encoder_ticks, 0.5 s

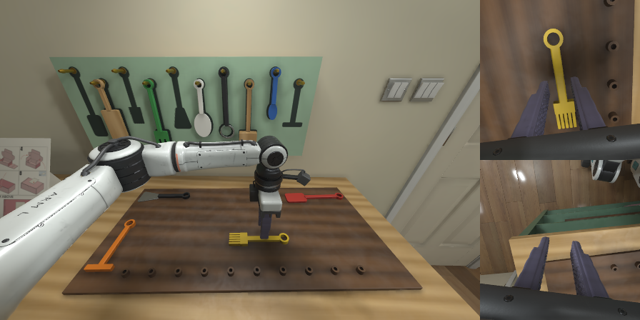R joints 105 74 -82 121 -74 107 49, 350 -330 181, 0 0 -100, -1 100 0, 34. L joints 93 17 -91 84 93 -89 -7, 490 46 70, 0 0 -100, -96 -29 0, 34. Torso joints 312. Base. Head 16 29. Camera 157 25 488, 84 24 -48, 27 -96 0
3247,2890,1113,3423,1201,3267,2607,34,3102,2245,1008,3002,3101,1032,1970,34,312,0,0,2048,2229,2377

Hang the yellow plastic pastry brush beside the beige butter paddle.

3247,2890,1113,3423,1201,3267,2607,34,3067,2242,969,2996,3075,1083,1973,0,312,0,0,2048,2229,2377
